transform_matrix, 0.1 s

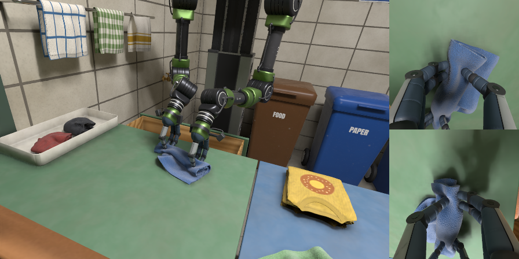R 480 -82 831, 16 -3 -99, -97 17 -16, 16, tips 0 -18 146, 12 14 147, -12 16 147. L 535 62 830, 12 -1 -99, 99 -12 12, 24, tips 0 22 146, 12 -18 147, -12 -19 147. Base. Camera 1179 264 1273, -86 -29 -43, -36 93 8
right matrix: -0.177 -0.971 0.159 0.480 -0.984 0.175 -0.026 -0.082 -0.003 -0.161 -0.987 0.831; gripper: 0.016; thumb: 0.000 -0.018 0.146; index: 0.012 0.014 0.147; middle: -0.012 0.016 0.147
left matrix: 0.122 0.985 0.119 0.535 0.993 -0.121 -0.012 0.062 0.002 0.119 -0.993 0.830; gripper: 0.024; thumb: 0.000 0.022 0.146; index: 0.012 -0.018 0.147; middle: -0.012 -0.019 0.147
base: 0.000 0.000 0.000

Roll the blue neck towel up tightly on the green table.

right matrix: -0.177 -0.974 0.141 0.481 -0.984 0.175 -0.024 -0.082 -0.001 -0.143 -0.990 0.831; gripper: 0.000; index: 0.012 0.008 0.147; middle: -0.012 0.012 0.147
left matrix: 0.122 0.986 0.112 0.536 0.993 -0.121 -0.011 0.063 0.002 0.113 -0.994 0.829; gripper: 0.005; thumb: 0.000 0.017 0.146; index: 0.012 -0.013 0.147; middle: -0.012 -0.014 0.147
